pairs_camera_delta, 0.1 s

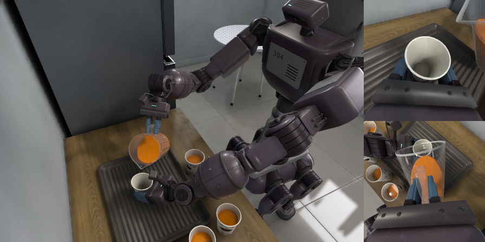R -107 33 849, -15 99 -3, -98 -14 15, 17. L -133 239 831, -87 5 48, 36 -61 71, 62. Camera 777, 0 -76 -65

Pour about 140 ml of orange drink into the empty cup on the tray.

R: position x=+1 y=-3 z=-1 rotation rx=-0.2 ry=-0.1 rz=+0.1 grip=-17 | L: position x=+0 y=-1 z=+0 grip=-1
